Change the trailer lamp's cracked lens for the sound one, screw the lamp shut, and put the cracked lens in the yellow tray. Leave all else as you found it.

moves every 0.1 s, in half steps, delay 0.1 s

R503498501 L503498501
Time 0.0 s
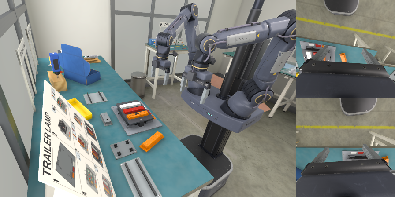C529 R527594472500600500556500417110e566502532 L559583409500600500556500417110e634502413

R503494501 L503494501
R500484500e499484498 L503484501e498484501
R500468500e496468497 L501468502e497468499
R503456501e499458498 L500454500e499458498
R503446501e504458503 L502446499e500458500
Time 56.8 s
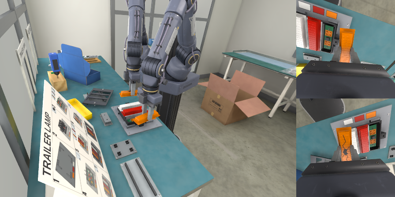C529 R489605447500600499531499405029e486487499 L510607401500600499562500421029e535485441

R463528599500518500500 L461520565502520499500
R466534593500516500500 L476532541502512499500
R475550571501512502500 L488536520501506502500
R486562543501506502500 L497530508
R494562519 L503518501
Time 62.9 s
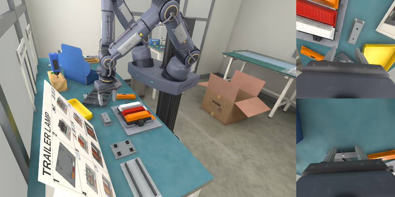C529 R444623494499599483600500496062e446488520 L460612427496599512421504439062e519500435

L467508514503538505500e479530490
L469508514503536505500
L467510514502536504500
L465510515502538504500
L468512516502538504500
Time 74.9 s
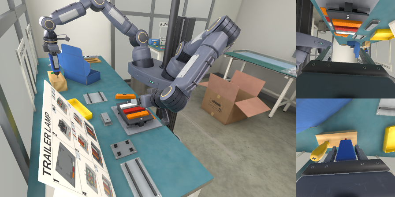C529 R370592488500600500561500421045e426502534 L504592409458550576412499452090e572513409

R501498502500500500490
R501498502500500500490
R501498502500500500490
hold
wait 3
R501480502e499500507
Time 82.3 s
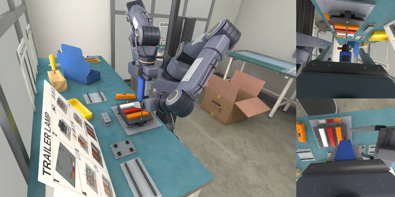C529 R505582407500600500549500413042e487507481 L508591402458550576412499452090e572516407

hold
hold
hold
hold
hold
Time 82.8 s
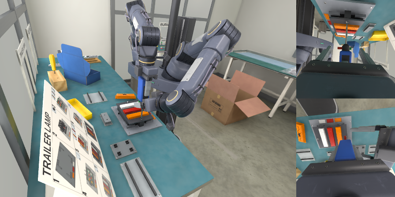C529 R505582407500600500549500413042e487507481 L508591402458550576412499452090e572516407

hold
hold
hold
hold
hold
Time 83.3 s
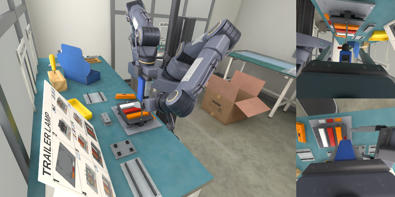C529 R505582407500600500549500413042e487507481 L508591402458550576412499452090e572516408

hold
hold
hold
hold
hold
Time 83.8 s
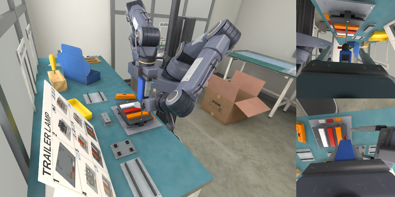C529 R505583407501600500549500413042e487507481 L508591402458550576412499452090e572516408

hold
R500510504
hold
hold
hold
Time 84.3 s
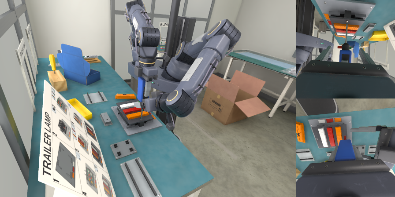C529 R505583407500600500549500413042e487507481 L508591402458550576412499452090e572516408

hold
R499510503500504500500
hold
hold
hold
hold
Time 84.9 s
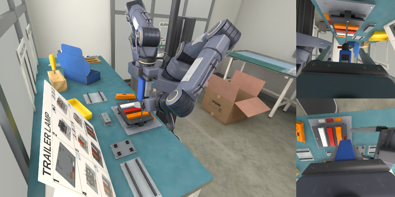C529 R506583407500600500550500413042e487507482 L508591402458550576412499452090e572516408

hold
hold
hold
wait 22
R500500504
R500490504500500500500
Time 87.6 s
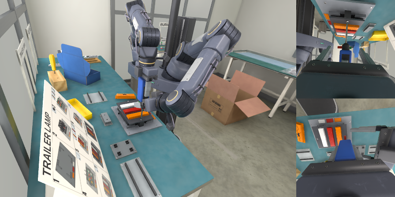C529 R505583407500600500549500413042e487507481 L508591402458550576412499452090e572516408

R498472505
R495456512500502500500
R484462535e477466525
R471480562
R459492579
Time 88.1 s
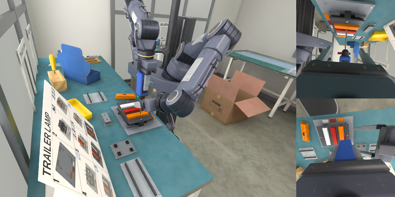C529 R503577412500600500548500412042e485502485 L508591402458550576412499452090e573516408

R454496586
R452496591
R452496591
R457496587
R461498578
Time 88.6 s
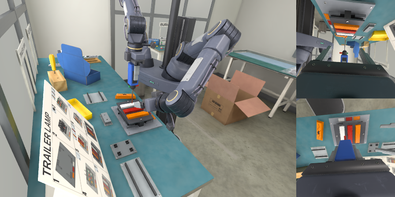C529 R490576434501600500548499413042e474487502 L508591402458550576412499452090e573516408

R473506552
R482514531
R494510514
hold
hold
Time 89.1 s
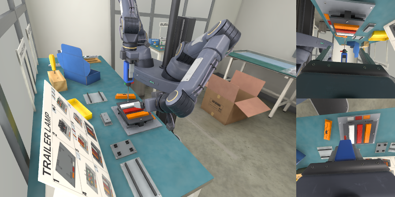C529 R485579444500600500548500413042e469482511 L508591402458550576412499452090e573516408

R504504503
R504510503
R504516503
R502516504
R502516504
R502518504
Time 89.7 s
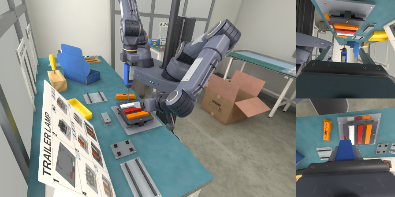C529 R486582444500600500548500413042e470483510 L508591402458550576412499452090e573516408

R499518503
hold
R500518504
hold
hold
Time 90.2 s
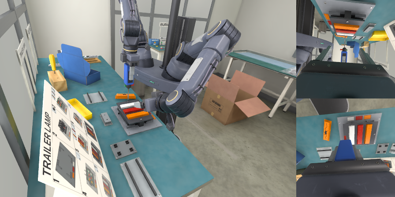C529 R486582444500600500548501413042e470483509 L508591402458550576412499452090e572516407

hold
hold
hold
hold
hold
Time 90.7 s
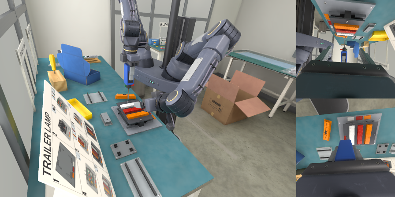C529 R486582444500600500549500413042e470483509 L508591402458550576412499452090e572516407

hold
hold
hold
hold
hold
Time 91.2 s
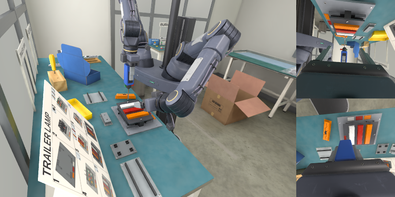C529 R486582444500600500549500413042e470483509 L508591402458550576412499452090e572516408

hold
hold
hold
hold
hold
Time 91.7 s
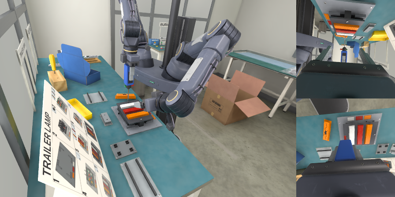C529 R486582444500600500549500413042e470483509 L508591402458550576412499452090e572516408

R502512504500502500500
hold
hold
hold
hold
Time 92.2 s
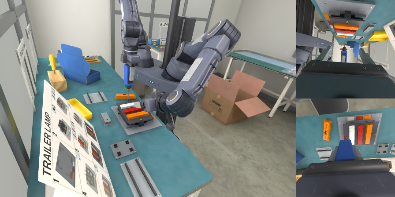C529 R486583444499600500549501413042e470483509 L508591402458550576412499452090e572516408

hold
hold
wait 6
R499502503499500498500 L493504517497494495494
R497490504499494498500 L486508534495486489500
R500470504499498498500 L479510551492478484500
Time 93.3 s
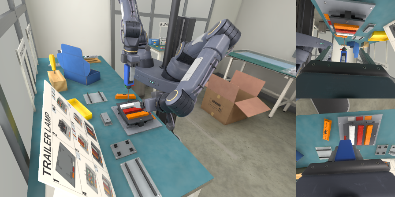C529 R486583444499600500552501414042e470483509 L508592403457551575413500450090e573515408

R496450506500506500500 L473514561490472480500
R478448514500508500500 L473516565489472479494
R452458520 L472518564489472479500
R423474530 L471518566489472479494
R408488540498498501500e458494541 L473516563489472479500
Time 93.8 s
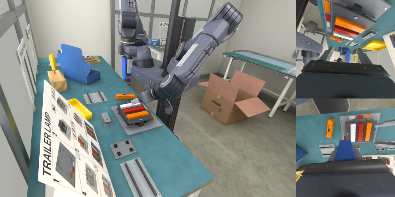C529 R481573446500600500550500413042e467480516 L501596418452565559429509431078e573502416

R401494543498496501500 L474516565489470479494
R398494543 L474518565489470479500
R400494542501496502500 L474518565489472479494
R400494542501496502500 L474516565487472479500
R402494541500496500500 L476516564488472481494
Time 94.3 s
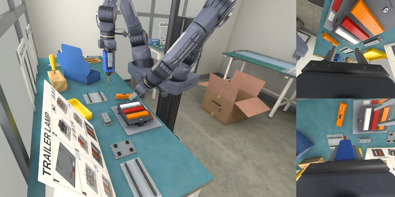C529 R454571456500600500552500415042e457479527 L493601435453579539452514413060e566492424

R398494543500496500500 L476516564489472479500
R402494541498496501500 L477516561489472479500
R402494541499496503500 L476516564490472480500
R404494540 L477516565490472480500
R402494541500496500500 L478516567489470479500
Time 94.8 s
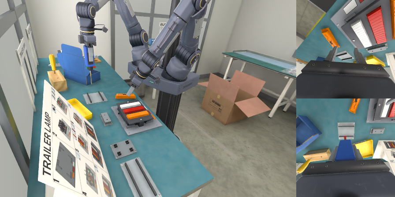C529 R427570466500600499555500417042e450480535 L487606451461590519479512403054e546484437

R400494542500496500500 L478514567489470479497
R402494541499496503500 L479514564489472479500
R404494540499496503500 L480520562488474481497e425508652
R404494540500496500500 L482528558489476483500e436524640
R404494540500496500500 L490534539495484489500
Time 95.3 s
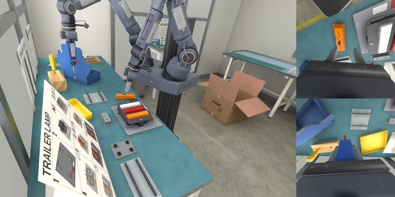C529 R400569477499600499558500419042e443484538 L480611468477597501508503400051e520480474

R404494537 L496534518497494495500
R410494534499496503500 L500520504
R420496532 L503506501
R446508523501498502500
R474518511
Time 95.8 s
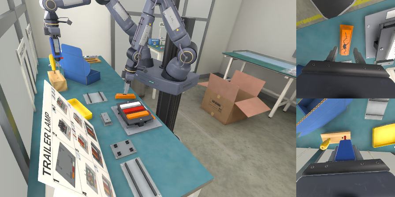C529 R375569487500600499561499421042e433492537 L479617473483598497515500401051e512485485

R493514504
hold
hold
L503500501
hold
